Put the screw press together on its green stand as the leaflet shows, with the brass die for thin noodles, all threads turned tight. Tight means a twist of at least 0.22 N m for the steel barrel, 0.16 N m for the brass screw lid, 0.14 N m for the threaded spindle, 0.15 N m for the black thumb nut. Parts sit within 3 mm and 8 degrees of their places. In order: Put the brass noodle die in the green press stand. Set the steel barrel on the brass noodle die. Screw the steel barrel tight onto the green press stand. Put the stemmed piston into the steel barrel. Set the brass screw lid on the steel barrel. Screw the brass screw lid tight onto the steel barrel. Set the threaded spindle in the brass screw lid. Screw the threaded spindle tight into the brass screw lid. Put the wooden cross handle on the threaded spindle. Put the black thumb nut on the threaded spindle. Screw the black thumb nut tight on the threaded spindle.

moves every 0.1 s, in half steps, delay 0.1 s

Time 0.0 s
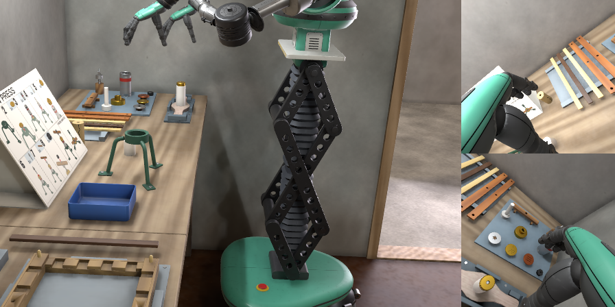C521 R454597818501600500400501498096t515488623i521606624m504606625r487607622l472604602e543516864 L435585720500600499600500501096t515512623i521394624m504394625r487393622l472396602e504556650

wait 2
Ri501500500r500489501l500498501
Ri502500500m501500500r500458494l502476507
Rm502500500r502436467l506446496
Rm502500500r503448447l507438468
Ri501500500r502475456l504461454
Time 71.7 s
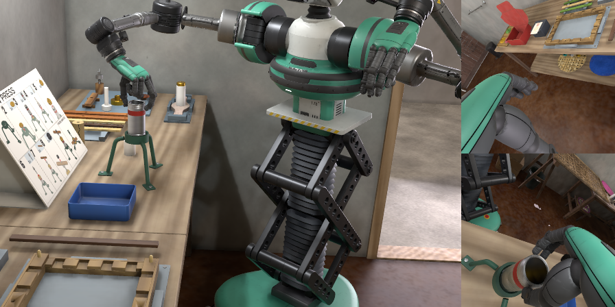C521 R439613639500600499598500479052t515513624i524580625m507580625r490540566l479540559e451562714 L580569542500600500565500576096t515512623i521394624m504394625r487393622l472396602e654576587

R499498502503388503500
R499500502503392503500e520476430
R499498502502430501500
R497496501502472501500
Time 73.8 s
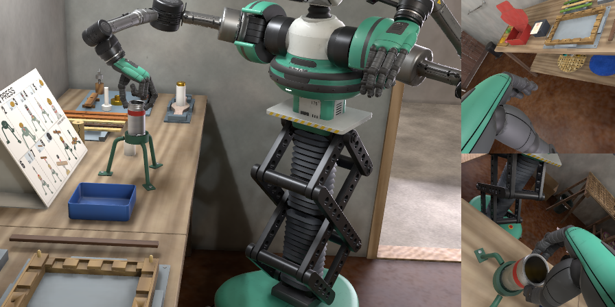C521 R439614638499600500600501505042t513517624i524574625m506573625r490540564l479540557e452558706 L580569542500600500565500576096t515512623i521394624m504394625r487393622l472396602e654576587

R501498503499614497500m500493498l501501498
R501498503498614499500r500500497l501501498e514502613
R501498503498614499500t504515498r500500497l500500498
R501498503498608499500
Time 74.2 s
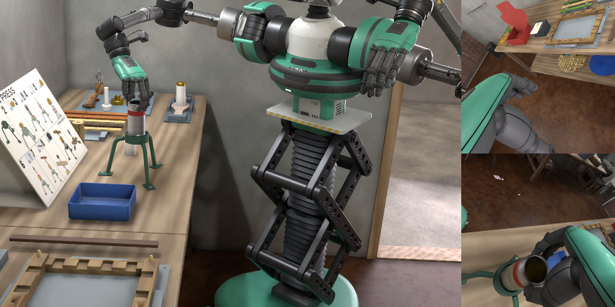C521 R439614638499600501561501421042t513517624i524574625m506573625r490540560l479541554e453558729 L580569542500600500565500576096t515512623i521394624m504394625r487393622l472396602e655576587

R503498503498600499500r500501497l500500498
R504498502497594501500
R504498500497590501500
R504498500498588499500r499501499l500501499
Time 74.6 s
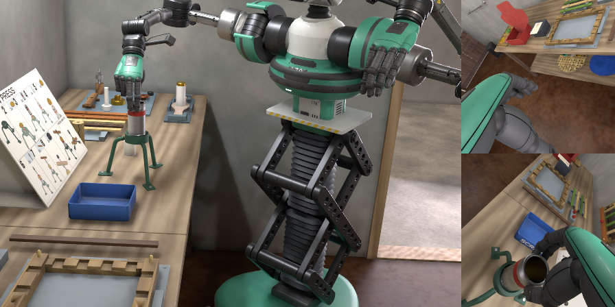C521 R439614639500600501491501400042t513517624i524574625m506573625r491541557l479541552e457561744 L580569542500600500565500576096t515512623i521394624m504394625r487393622l472396602e655576587

R504498500500590500500e496506498
R504498500499594502500
R504498500499600502500t505514498r500502499
R505498498500608500500
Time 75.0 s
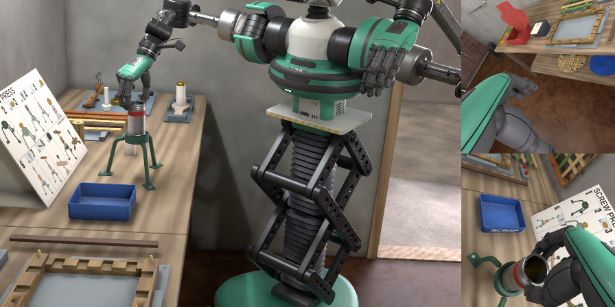C521 R439614639501600500430501429042t513517624i524574625m506574625r490541556l478542551e457562744 L580569543500600500565500576096t515512623i521394624m504394625r487393622l472396602e655576587

R503498497500612500500
R503498497502614501500
R503498497502614501500e494464384
R503498497502614501500
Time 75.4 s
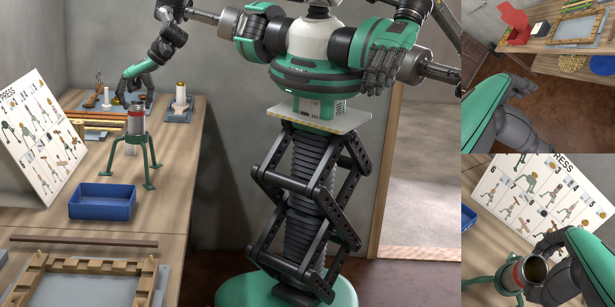C521 R439614640501600499400501493042t513517624i524574626m506573625r490543556l478542551e453556726 L580569543500600500565500576096t515512623i521394624m504394625r487393622l472396602e655575587

R503498497502614501500e507484394
R502500496502616501500e516478404
R502500496502616501500e523472412
R502500496503614499500e527474424
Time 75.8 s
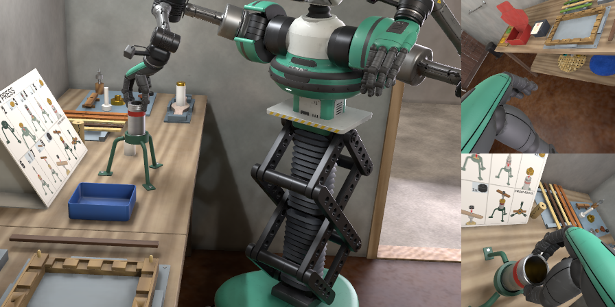C521 R439614640500600499430501571042t514517624i524574625m506573625r490543556l478542551e454551705 L580569543500600500565500576096t515512623i521394624m504394625r487393622l472396602e655575587

R502498496501584498500e520482450
R499498497500538500500
R498498499500510500500
hold
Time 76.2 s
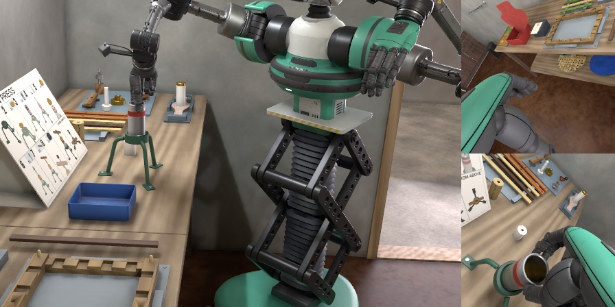C521 R439614639500600500482500598042t514517624i524575626m506574625r490543556l478542551e458547694 L580569543500600500565500576096t515512623i521394624m504394625r487393622l472396602e655575587

Rt503513498i499491498
R499498497500496500500t501506499i499496499m500497499
R498498499500490500500t500499500i500500501m500500501
R498498499500476500500i500501500m500501500
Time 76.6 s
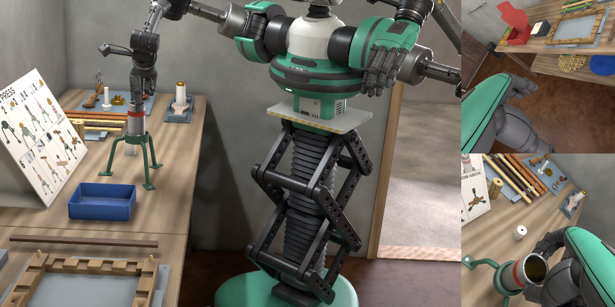C521 R440614639500600500480500598043t515517624i523576625m506574625r490543556l478542551e458547694 L580569543500600500565500576096t515512623i521394624m504394625r487393622l472396602e655575587

R498498499500460500500t500498500i500501500m500502500e501486513
R499500497499436502500t500498500i500502499m500502499
R498498499499410502500t500497500i500503500m500503500
R500498500500394500500i500503500m500503500e492484568
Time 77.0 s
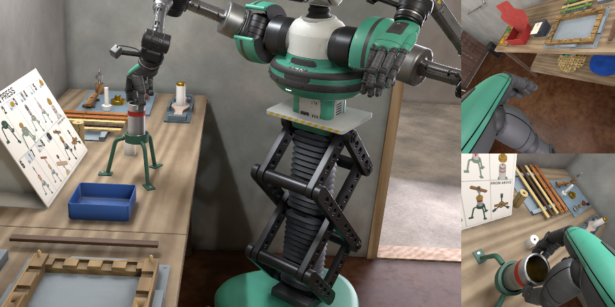C521 R439614639500600500445500584048t515515624i523578625m505577625r490543556l478542551e458545698 L580569542500600500565500576096t515512623i521394624m504394625r487393622l472396602e655575587

R500498500502390501500
R502500501501388503500r500498503l500500502e486518597
R502500501500388500500m501501500r500498506l500499503e482550610
R499500502500390500500r500499505l501497504
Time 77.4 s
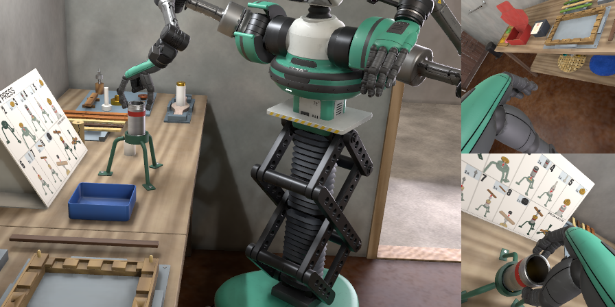C521 R439614639500600500403500526052t515513624i523580626m505579625r490542556l478542551e455544715 L580569542500600500565500576096t515512623i521394624m504394625r487393622l472396602e655575587

R497498501499392502500r500499503l501498505
R499500502498392499500r500500502l500500503
R500500500498392499500r500500502l500500503
R497500501498398499500r500500502
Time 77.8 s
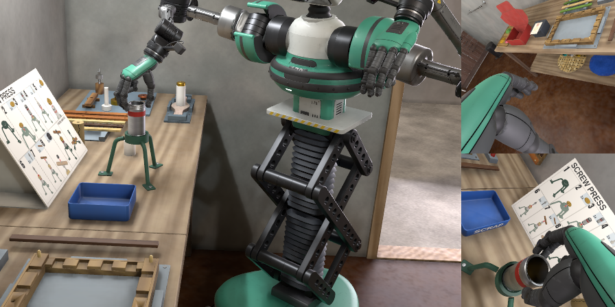C521 R439614639500600501416501446053t515513624i523580626m506580625r490541562l479539557e456556737 L580569543500600500565500576096t515512623i521394624m504394625r487393622l472396602e655575587

R496500500500406500500r500500502
R497500501500410500500r500500502l500500501
R498500499498412499500r500500502l500500501
R498498499499412497500
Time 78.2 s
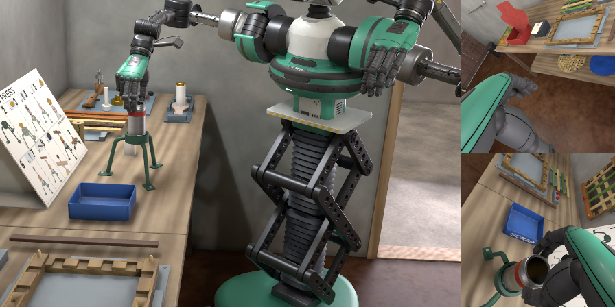C521 R439614639499600501481501402053t515513624i523580626m506580625r490541565l478539559e458562745 L580569543500600500565500576096t515512623i521394624m504394625r487393622l472396602e655575587

R500500500501408498500
R500500500500398500500
R500500500500390500500
R500500500500388500500
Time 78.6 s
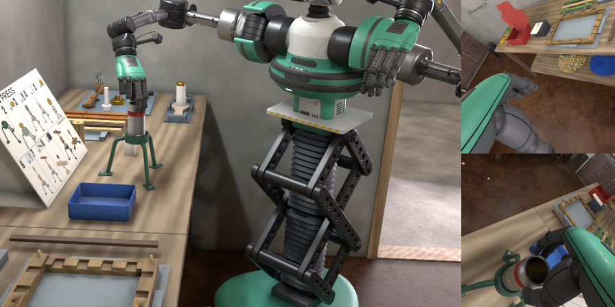C521 R439614639500600501551501414053t515513624i523580626m506580625r490541566l478539559e455562737 L580569543500600500565500576096t515512623i521394624m504394625r487393622l472396602e655575587

R503500499500388500500
R503500499500388500500
R502502501502388501500e502496392
R501502503504388502500e511488396
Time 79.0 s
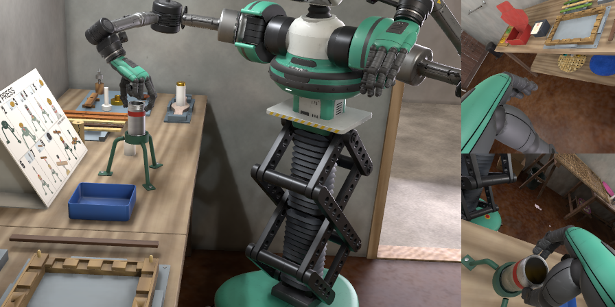C521 R439614639500600499598500480053t515513624i523580626m506580625r490541566l478539559e451562717 L580569542500600500565500576096t515512623i521394624m504394625r487393622l472396602e655575587

R499498502503388503500
R499498502501388503500e517484420
R499500502504414502500e518478444
R499498502504458502500
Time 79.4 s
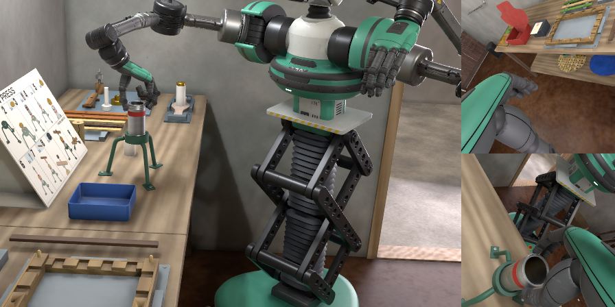C521 R440614639501600499582500558053t515513624i523580626m506580625r490541566l478539559e454560697 L580569542500600500565500576096t515512623i521394624m504394625r487393622l472396602e655575587

hold
R497500503501498503500
hold
R500498500
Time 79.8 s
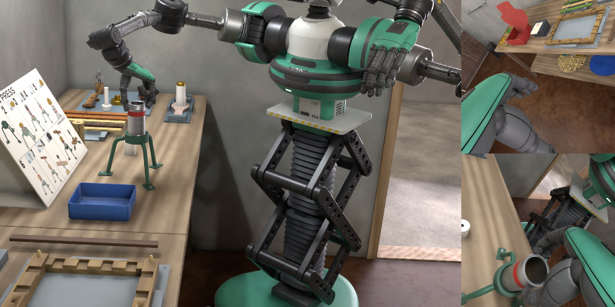C521 R439614639500600500575500566053t515513624i523580626m506580625r490541566l478539559e455558694 L580569543500600500565500576096t515512623i521394624m504394625r487393622l472396602e655575587

hold
hold
R501498498
hold
hold
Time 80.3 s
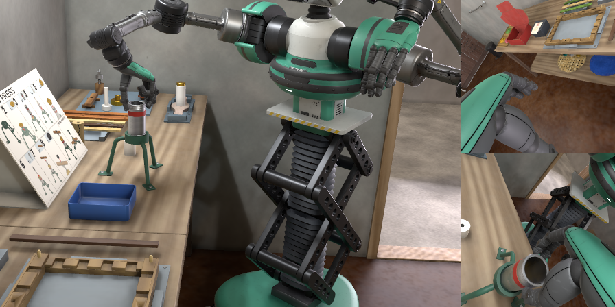C521 R439614639500600500575500566053t515513624i523580626m506580625r490541566l478539559e455558694 L580569542500600500565500576096t515512623i521394624m504394625r487393622l472396602e655575587

R502500501
hold
Rt500503500i500497500m500497500
Rt500505500i500495500m500495500
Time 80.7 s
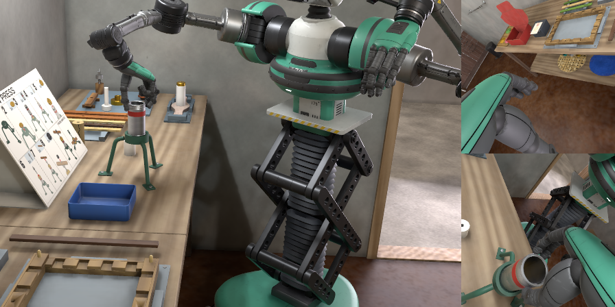C521 R440614639500600500575500566053t515513624i523580626m506580625r490541566l478539559e455558694 L580569542500600500565500576096t515512623i521394624m504394625r487393622l472396602e655575587

R500500500500502500500t500505500i500495500m500495500
R500500500500506500500t501500500i500495500m500495500
R499500502500508500500t500499500i500495500m500495500
R499498502500516500500i500499500m500495500
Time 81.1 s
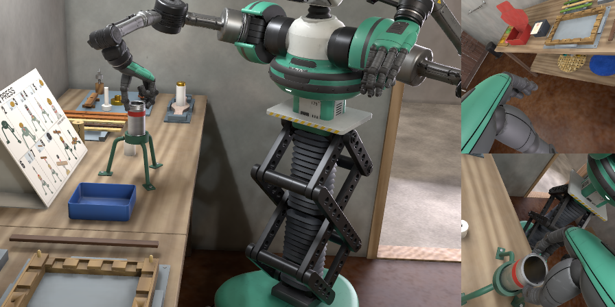C521 R440614639500600500577500564045t515515624i524576626m506574625r490541566l478539559e455558694 L580569542500600500565500576096t515512623i521394624m504394625r487393622l472396602e655575587

R500498500500530500500t500504500i500498500m500499500
R498500499498562499500t501511499i500497499m500497499r500500498l501500499e490502533
R498500499498594499500t502517498i499494499m500495498r500500497l501500497
R499500502498612499500i499493499m500494498e482502586
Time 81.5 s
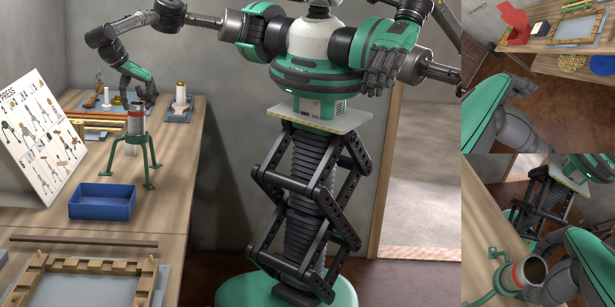C521 R440614638499600500594500534043t514516624i524575626m507573626r490541565l479539559e454558698 L580569542500600500565500576096t515512623i521394624m504394625r487393622l472396602e655575587

R499500502498616499500t503516498i499491499m500492498r500500497
R501498503498614499500r500500497l501500498e494504609
R501498503498614499500l501501498
R501500503498616499500t505516498r500500497l500501498e515502611
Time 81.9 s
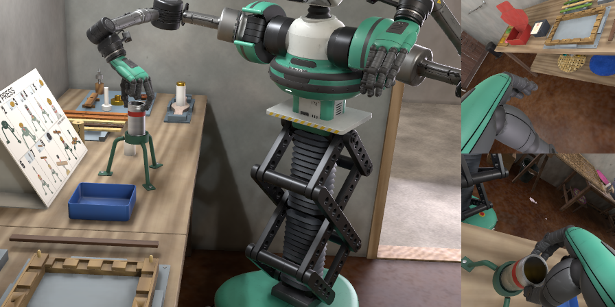C521 R439614638499600501588501452042t513516624i524574626m507573625r490541561l479539556e452559718 L580569542500600500565500576096t515512623i521394624m504394625r487393622l472396602e655575587

R501500503498614499500l500500498
R503498503498604499500r500501497l500500498
R504498502498596499500
R506498501498592499500
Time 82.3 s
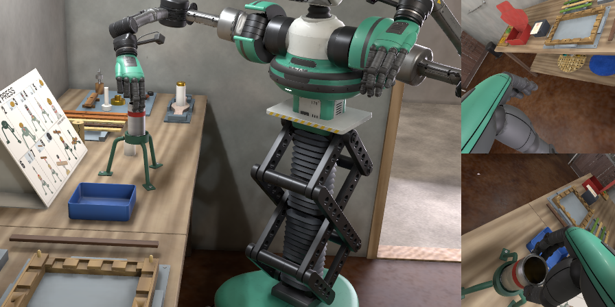C521 R438614638500600501525501403042t513517624i524574626m507573626r490541558l479540553e455560738 L580569542500600500565500576096t515512623i521394624m504394625r487393622l472396602e655575587

R506498501498588499500i499492498r499501498l500501499
R506498501498588499500
R507498499499590502500t506516497l500501499
R507498499499592502500e490500478
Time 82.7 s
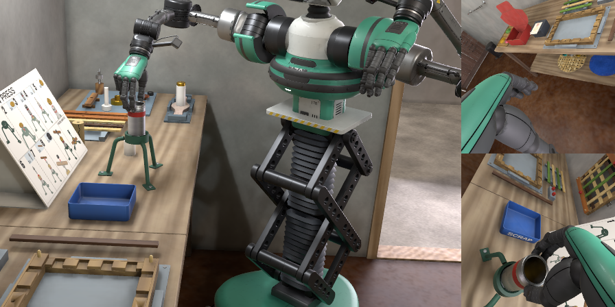C521 R438614639501600501460501409042t513517624i524574626m506573626r490542556l479541552e458562745 L580569543500600500565500576096t515512623i521394624m504394625r487393622l472396602e655575587

R507498499500598500500
R508498497500608500500
R507498494499614502500
R507498494499614502500t507515497m499492497r500501500l500501499
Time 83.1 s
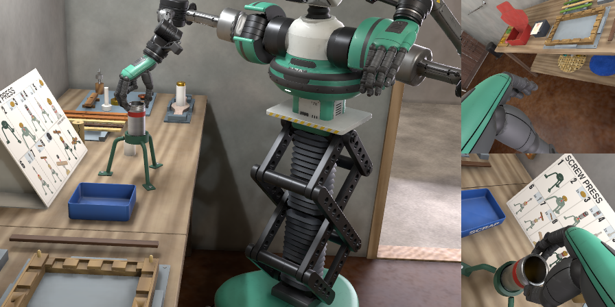C521 R438614640501600500407501462042t513517624i524574625m506573626r490542556l478541551e455560737 L580569543500600500565500576096t515512623i521394624m504394625r487393622l472396602e655575587

R505498493502614501500e492466388
R505498493502614501500e501468387
R504498495502614501500e509476395
R504500500503616499500t508514498m500489497e518472403
